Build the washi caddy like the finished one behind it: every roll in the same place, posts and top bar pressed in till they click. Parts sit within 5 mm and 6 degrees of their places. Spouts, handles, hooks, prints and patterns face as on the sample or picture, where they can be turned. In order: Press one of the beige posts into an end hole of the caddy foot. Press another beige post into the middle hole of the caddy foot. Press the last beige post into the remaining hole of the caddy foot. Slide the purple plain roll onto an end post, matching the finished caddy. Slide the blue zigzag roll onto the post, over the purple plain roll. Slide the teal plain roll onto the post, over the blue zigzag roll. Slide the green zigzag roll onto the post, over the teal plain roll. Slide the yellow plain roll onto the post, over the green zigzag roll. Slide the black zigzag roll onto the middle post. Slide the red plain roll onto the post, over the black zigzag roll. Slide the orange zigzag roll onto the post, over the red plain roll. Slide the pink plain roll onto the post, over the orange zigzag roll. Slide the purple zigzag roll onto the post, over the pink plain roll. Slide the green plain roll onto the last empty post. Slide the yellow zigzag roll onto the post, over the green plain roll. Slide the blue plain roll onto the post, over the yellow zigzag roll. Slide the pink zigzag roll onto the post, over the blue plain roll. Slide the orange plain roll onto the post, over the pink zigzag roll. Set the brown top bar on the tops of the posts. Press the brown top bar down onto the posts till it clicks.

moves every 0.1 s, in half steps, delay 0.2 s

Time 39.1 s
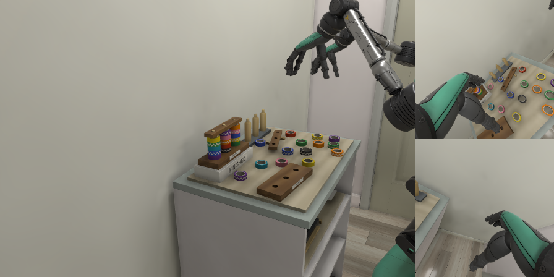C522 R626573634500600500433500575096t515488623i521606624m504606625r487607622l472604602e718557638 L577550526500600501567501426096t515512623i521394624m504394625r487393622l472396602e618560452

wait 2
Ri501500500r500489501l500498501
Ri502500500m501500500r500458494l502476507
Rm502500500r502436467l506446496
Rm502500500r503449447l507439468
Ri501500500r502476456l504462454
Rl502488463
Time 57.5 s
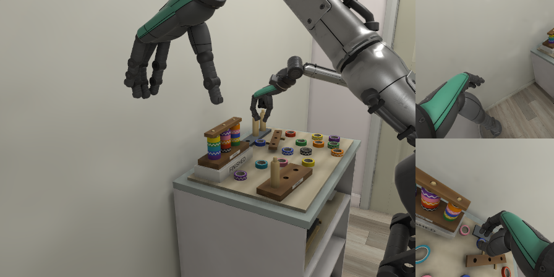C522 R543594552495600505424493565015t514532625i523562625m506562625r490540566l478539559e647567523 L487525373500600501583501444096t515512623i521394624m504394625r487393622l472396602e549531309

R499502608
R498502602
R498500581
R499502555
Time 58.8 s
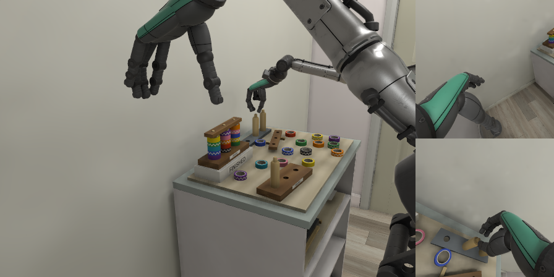C522 R543596587494600505424492565014t514532625i523562625m506562625r490540566l478539559e635560524 L487525373500600501583501444096t515512623i521394624m504394625r487393622l472396602e549531309

R500516500t501505499i500498499m500498499r500500499l501500500
R500520500t501509497i499496499m500496498r500500497l500500498
R500520498t499500500i501500500m500499500r500499500l500500501
R500518500t500502499i500499500m500498500r500500499l500501500
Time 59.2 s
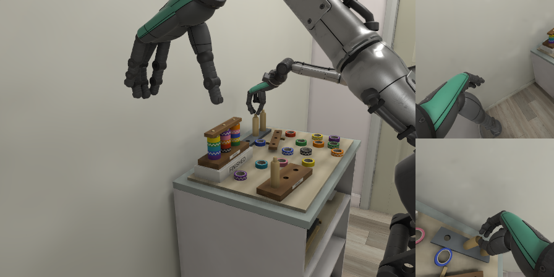C522 R543599587494600505424492565007t516538624i523559625m506560625r490540565l479539559e635561524 L487525373500600501583501444096t515512623i521394624m504394625r487393622l472396602e549531309

R502518500500500500500m500499500r500500499l500501499
R500512502t501505498i499497499r500500497
Rt501506498m500498499r500500497l501500498
Rt501507498i499497499r500500497l501501498
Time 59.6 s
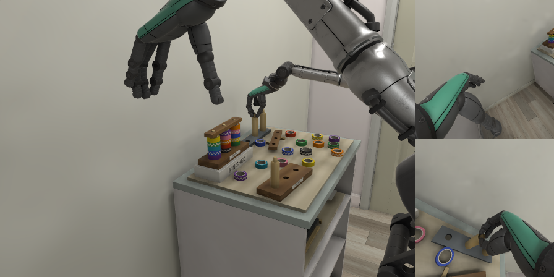C522 R543602587494600505424492565005t515538623i524559625m506558624r490540564l478540558e635562523 L487525372500600501583501444096t515512623i521394624m504394625r487393622l472396602e549532309

Rt501508498i499496499m500497499r500500497l501501498
R502506500t501509497l500500498
R500502500t501510497i499495498m500496499r500501497l500500498
R500494500
R500478500i499494498r500501498l500501498
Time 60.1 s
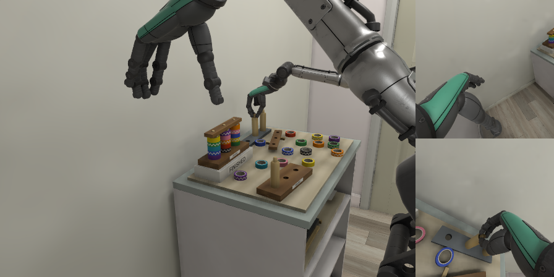C522 R543602587494600506424492565004t515539623i523559625m506558624r490540560l479541555e635562523 L487525372500600501583501444096t515512623i521394624m504394625r487393622l472396602e549532309

R501458496
R503448466m499495498r500501498l500501498
R507452432
R512472409
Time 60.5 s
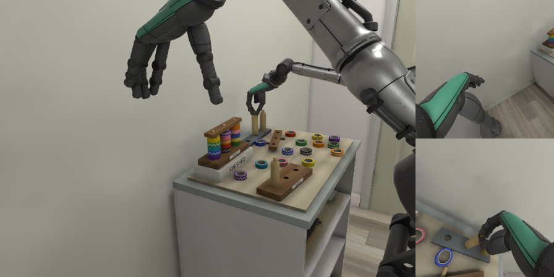C522 R543598586494600505424492565004t515540623i523559625m506558624r490541557l478541553e636561524 L487525373500600501583501444096t515512623i521394624m504394625r487393622l472396602e549532309

R513492394t502510497i499493498r499502499e553514502
R514502389
R512504386
R512504386
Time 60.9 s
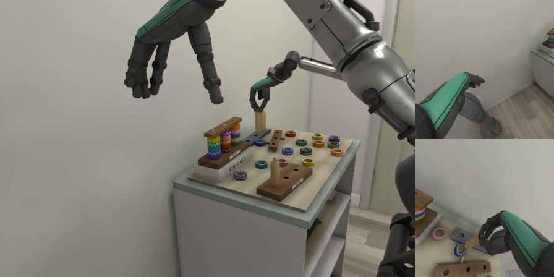C522 R545591568494600506425491565003t516540623i523559625m505557624r490542556l478542551e645563525 L487525373500600501583501444096t515512623i521394624m504394625r487393622l472396602e549531309

R512502388t501510496i498492497
R512502388
R512504386
R513504384
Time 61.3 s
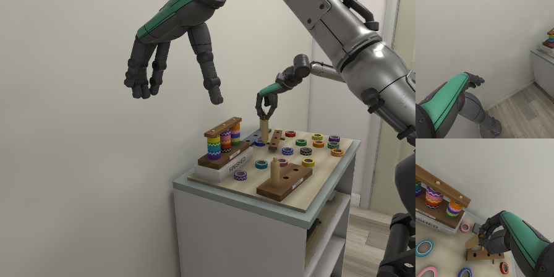C522 R547592544494600506424491565002t516540623i524559625m505557624r490543556l478542551e652567524 L487525373500600501583501444096t515512623i521394624m504394625r487393622l472396602e549531309

R512504386
R510502388
R510502386e471520484
R512504388
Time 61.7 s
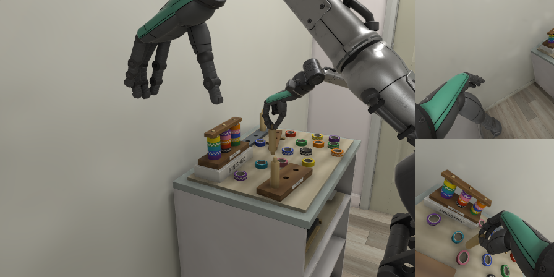C522 R550593520494600506424492565002t516540623i523559625m505556624r490543556l478542551e651571521 L487525373500600501583501444096t515512623i521394624m504394625r487393622l472396602e549531309

R511502394
R509502414
R506502440
R504506468
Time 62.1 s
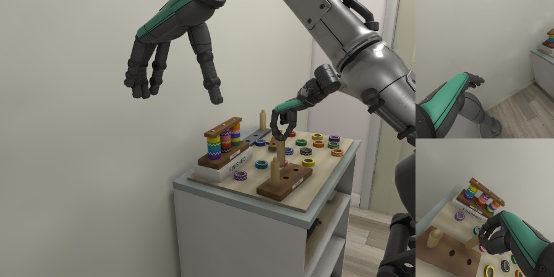C522 R552594496494600505424492565002t516540623i523559625m505556624r490543556l478542551e644576517 L487525373500600501583501444096t515512623i521394624m504394625r487393622l472396602e549531309

R502510490
R500508500
Ri499491497m501497499
hold
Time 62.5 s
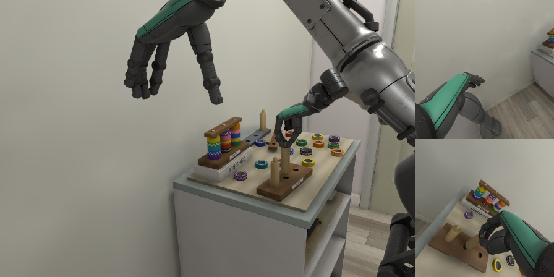C522 R553595487494600505424492565002t516540623i523559625m505556624r490543556l478542551e641579514 L487525373500600501583501444096t515512623i521394624m504394625r487393622l472396602e549531309

hold
R500504498
R503508496
R503510496
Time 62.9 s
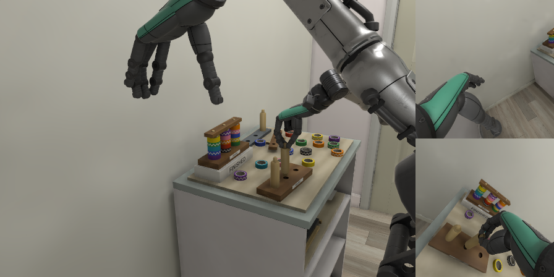C522 R553595487494600505424492565002t516540623i524559625m506557624r490543556l478542551e641579514 L487525373500600501583501444096t515512623i521394624m504394625r487393622l472396602e549531309

R500512498502500500500
R500512500
R500510502
R500508500
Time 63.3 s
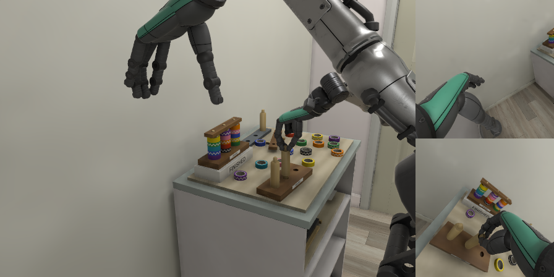C522 R553598487494600505424492565002t516540623i524559625m506557624r490543556l478542551e642580513 L487525373500600501583501444096t515512623i521394624m504394625r487393622l472396602e549531309

hold
hold
hold
R504506501t502512495i498490496
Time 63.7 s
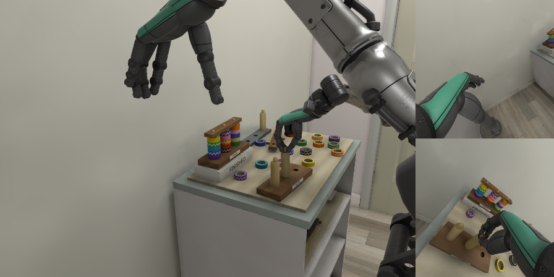C522 R553598487493600506424491565002t516540623i524559625m506557624r490543556l478542551e642580513 L487525373500600501583501444096t515512623i521394624m504394625r487393622l472396602e549531309

R506506501t502513495m500496499
R506510501
R504514501i497489496
R502520498
R502524500
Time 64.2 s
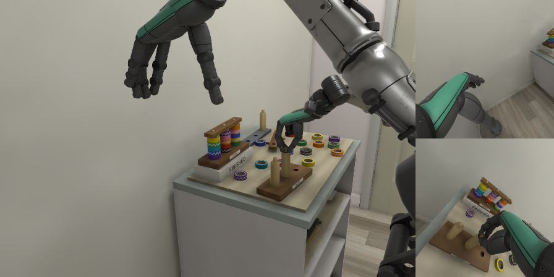C522 R554599487493600506424491565002t516540623i524558625m506556624r490543556l478542551e643580513 L487525373500600501583501444096t515512623i521394624m504394625r487393622l472396602e549531309

R502528500
R504534501t501513495i499492497m499495498
R504538501
R502536500
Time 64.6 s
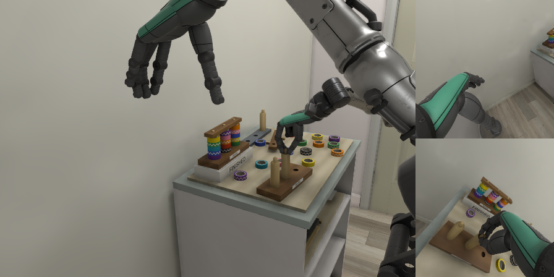C522 R553600487492600506424490565002t516540623i524559625m506556624r490543556l478542551e644580513 L488525372499600501583501444096t515512623i521394624m504394625r487393622l472396602e549531309

hold
hold
hold
R500526502t501506498i499496499m500497499
R500518502t500501500i500501500m500499500
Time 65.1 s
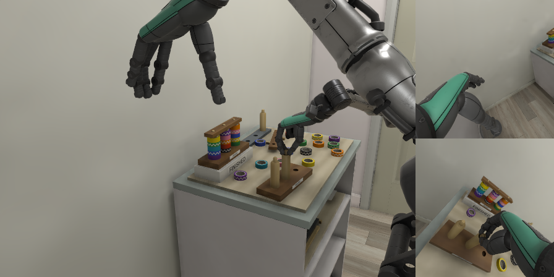C522 R554601486492599507425489565002t515541622i524559625m505557623r490543556l478542551e644581513 L488525372499600501583501444096t515512623i521394624m504394625r487393622l472396602e549532309

R500508502t500499500m500501500
R500500500t500498500i500502500m500502500
R500498500t500498500
R500492500e497492505
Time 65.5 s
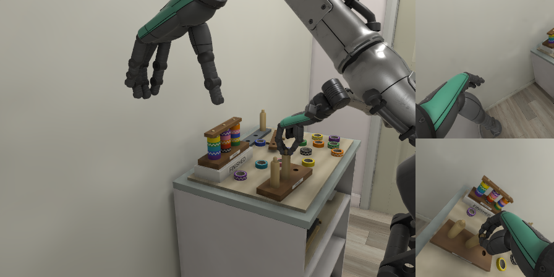C522 R554601487493600506424491565004t515540623i525560625m505557623r490543556l478542551e644581513 L487526373500600501583501444096t515512623i521394624m504394625r487393622l472396602e549532309

R500476500m500501500
R500462510
R499466545t500498501m500500501r500499502l500499501
R499478586500502500500t500496501m501501501r500498504l501498503
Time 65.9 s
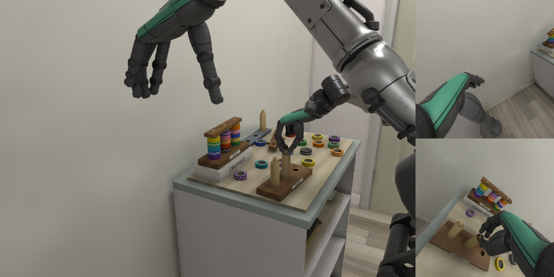C522 R554597487494600506424492565006t515539623i524562625m505559623r490543556l478542551e642580514 L487525373500600501583501444096t515512623i521394624m504394625r487393622l472396602e549531309

R499490608500504500500t500495501m501502501r501497505l501497504
R500498614500504500500t500495501i499500500m501502501r500499506l501499505
R500502612500506500500r500499503e542470525
R498502612500506500500r500500502l500500503
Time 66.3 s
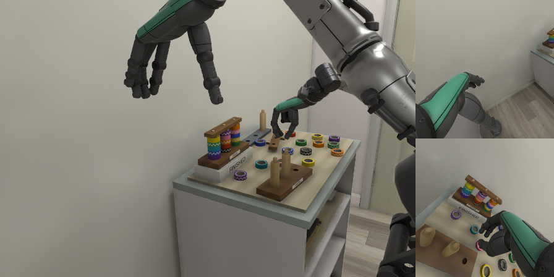C522 R553593505494600506425492566011t515535624i524562625m506561624r490541560l478539555e648575518 L487525373500600501583501444096t515512623i521394624m504394625r487393622l472396602e549531309

R498500612500506502500r500500502
R498500612500506502500r500500502l500500502
R500502612502506500500r500500502
R498500612502508500500r500500502
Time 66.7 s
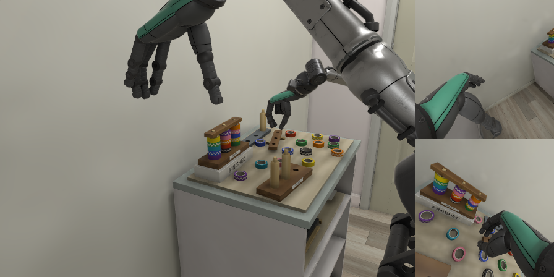C522 R553594529494600505428492569014t515532624i523562625m506561625r490540564l478539558e655569522 L487525373500600501583501444096t515512623i521394624m504394625r487393622l472396602e549532309

R498500612500508500500
R498502612500506500500
R498502612502506500500
R499502610502506502500
